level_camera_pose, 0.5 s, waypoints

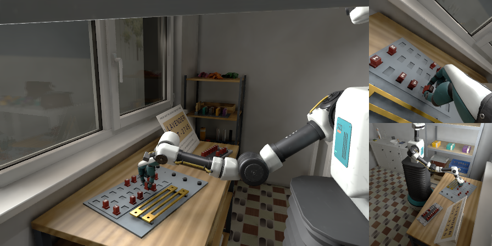R -147 485 872, 0 100 -1, -82 0 57, 5, tips 15 32 124, 16 59 126, 6 44 70, -10 40 62, -22 40 56. Base. Camera 544, 0 25 97, 100 -2 0
R463621468500600499418500557005t500500500i500500500m500500500r500500500l500500500 B500500500

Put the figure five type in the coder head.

R481613489500600499418501557001t501504499i501496499m500500498r500501499l501500499 B499501500
